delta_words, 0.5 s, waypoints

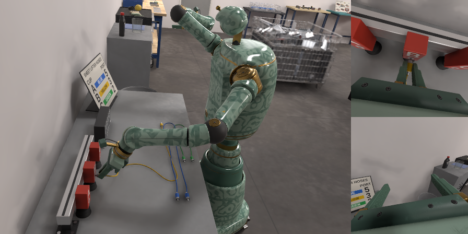R 53 352 1919, -88 16 46, 41 -25 88, 110. L -208 742 850, -56 83 -5, -9 0 100, 14. Base. Camera 813, 5 48 88, 99 -10 0

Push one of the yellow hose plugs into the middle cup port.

R right 0 L left 13 up 1 tipaway 0 close 14 B500500500
